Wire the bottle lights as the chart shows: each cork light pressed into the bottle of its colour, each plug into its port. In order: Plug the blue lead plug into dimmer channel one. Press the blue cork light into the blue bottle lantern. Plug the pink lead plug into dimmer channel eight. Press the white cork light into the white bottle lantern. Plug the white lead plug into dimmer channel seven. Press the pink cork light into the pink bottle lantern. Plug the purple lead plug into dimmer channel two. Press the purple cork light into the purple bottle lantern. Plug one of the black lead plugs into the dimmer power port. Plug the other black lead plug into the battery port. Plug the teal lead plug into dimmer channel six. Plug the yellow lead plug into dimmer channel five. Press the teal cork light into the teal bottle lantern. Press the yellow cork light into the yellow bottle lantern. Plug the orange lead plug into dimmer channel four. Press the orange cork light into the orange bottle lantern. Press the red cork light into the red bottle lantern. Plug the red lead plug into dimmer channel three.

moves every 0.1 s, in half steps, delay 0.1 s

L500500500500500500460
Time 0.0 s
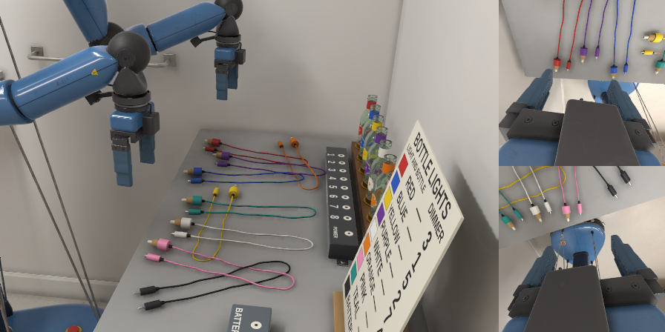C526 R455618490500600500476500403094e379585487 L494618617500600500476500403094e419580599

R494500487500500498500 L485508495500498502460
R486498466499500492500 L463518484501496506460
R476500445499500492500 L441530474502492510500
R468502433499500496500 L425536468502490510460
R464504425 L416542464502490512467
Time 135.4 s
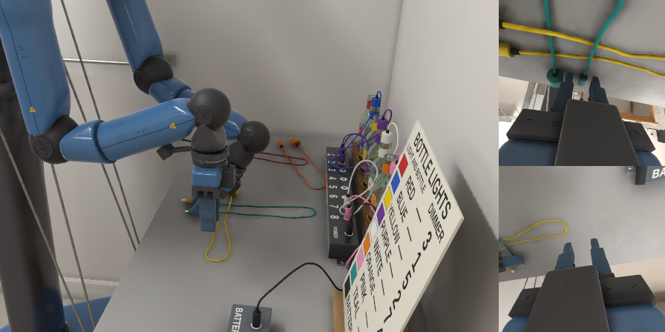C526 R491639478500600499488499401030e416604496 L478666537442582499502500400029e449597583

L500500500500500500471
hold
hold
hold
hold
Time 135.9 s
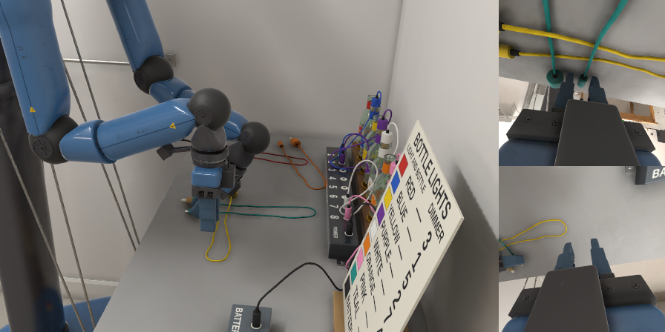C526 R491639478500600499488499401030e416604496 L478666537442582499502500400014e450597583

hold
hold
hold
L506480502500504494500
L516456503499508486500
L532436502496510470500
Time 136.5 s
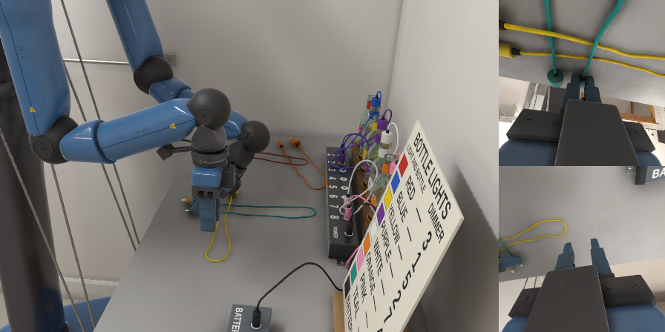C526 R491639478500600499488499401030e416604496 L479663537445584500500499400012e448597584

L546424504492510456500
L562424507493510452500
L577434510500510456500
L593454513502508466500
L603472514503504474500
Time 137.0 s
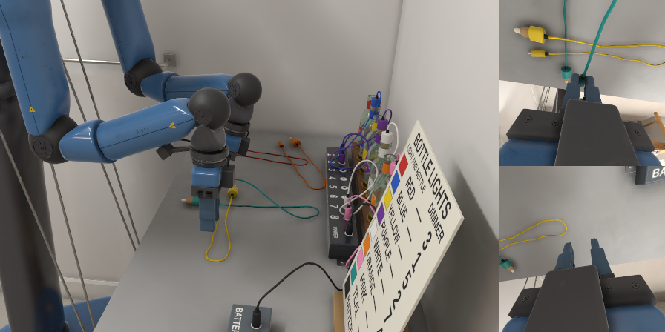C526 R490639478500600499488499401030e416604496 L496644539481598499490497401013e445599586

L609480514502502468500
L613482514498500456500
L613480516495500450500
L611480516495500448500
L611480514493500448500
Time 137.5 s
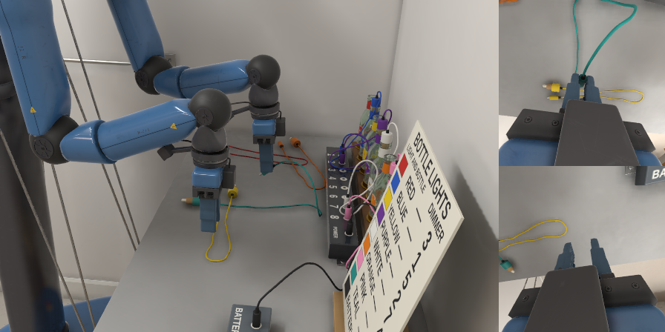C526 R491639478500600499488499401030e416604496 L526639543517598498488500401012e450597586

L613480512493500448500
L613488510495500452500
L610500506496500456500
L596514501496500466500
L580524498497500476500
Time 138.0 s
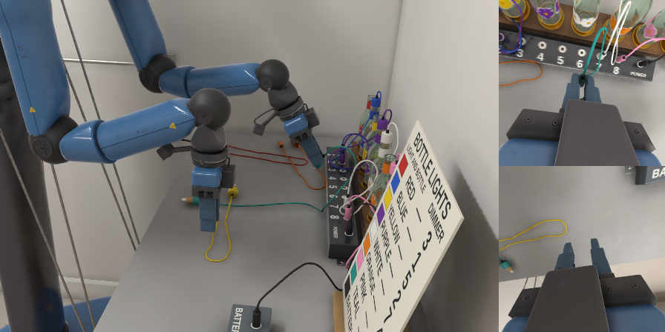C526 R491639478500600499488499401030e416604496 L557636545557582494489500401012e454596586

L560524497497500484500
L538522496497500490500
L518512497
L504504498
hold
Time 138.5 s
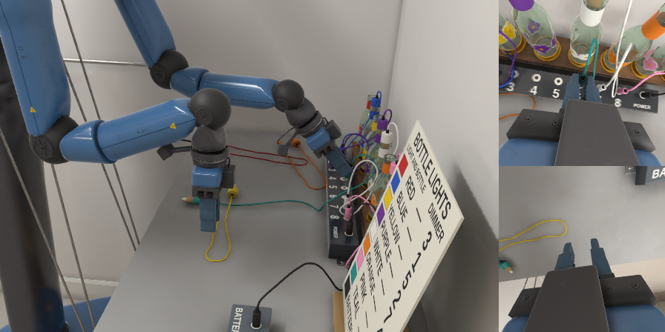C526 R491639478500600499488499401030e416604496 L569641545565576493489500401012e459593585

hold
L500510500500500492500
L500522500497500482500
L500528500497500478500
L498528500499500476500
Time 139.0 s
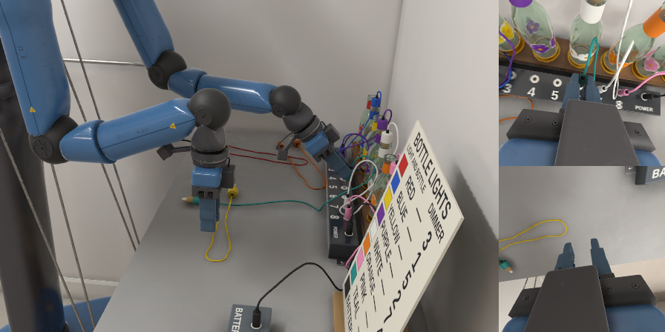C526 R491639478500600499488499401030e416604496 L569644545571570492489500401012e456595586

L498526498499500478500
L498524498497502482500
L498520498497502488500
L498518500
L498516500
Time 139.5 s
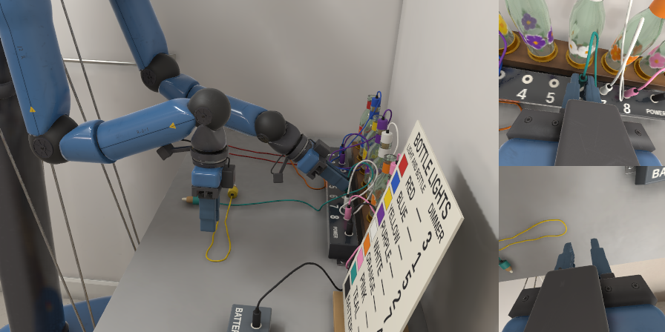C526 R491639478500600499488499401030e416604496 L569651544581557490488500401013e453596587

L500514500500500502500
L498512500
L498512502
L498512502500500504500
hold
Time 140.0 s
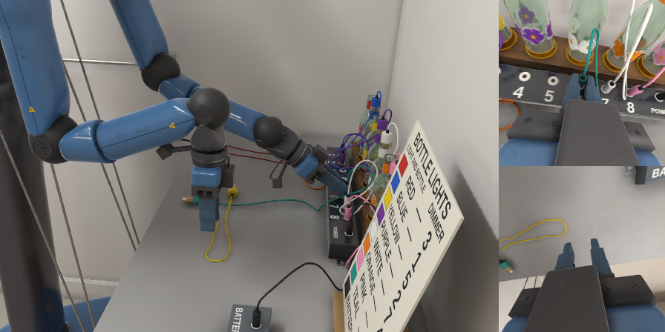C526 R490639478500600499488499401030e416604496 L569653544582557490488500401013e454596586

hold
L496516502502500504500
L496522502
L496528502500500506500
L496532504
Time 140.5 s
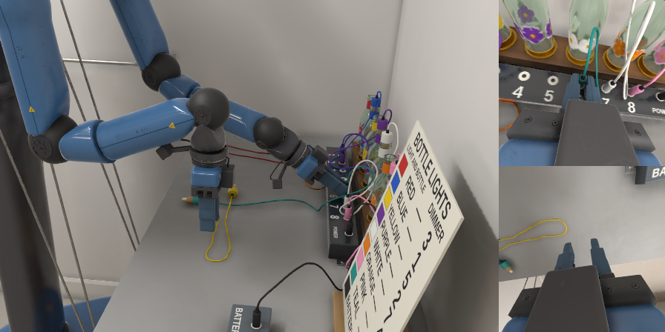C526 R490639478501600499488499401030e416604496 L569654544582557490488500401013e454595586

L496526504
L496524504
L498512502502498504500
L502500500502498502500
L502498500
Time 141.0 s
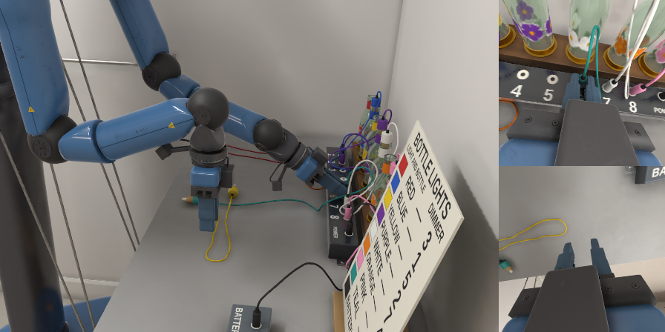C526 R490639478500600499488499401030e416604496 L569655544582557490488500401012e454596586

hold
hold
hold
hold
L502496500500500498522
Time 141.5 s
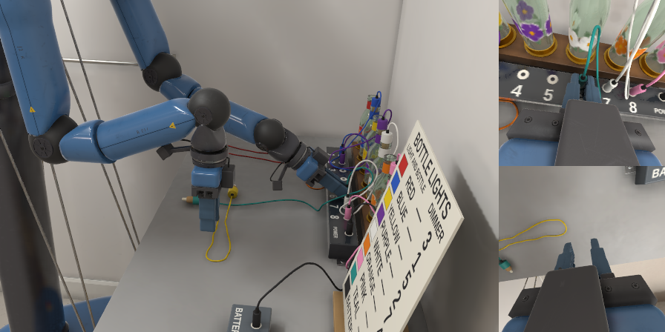C526 R490639478500600499488499401030e416604496 L569655544581558491489500401013e454595586

hold
hold
hold
hold
L498502502
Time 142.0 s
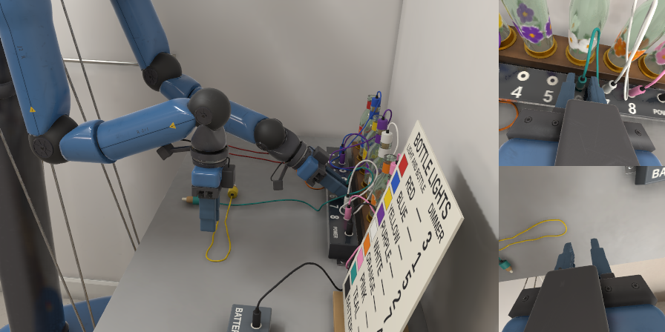C526 R491639478500600499488499401030e416604496 L569654544582557491489500401035e454595586

L488496503
L470482504
L448466505500500504500
L426454508501500510500
L414450511501500516500
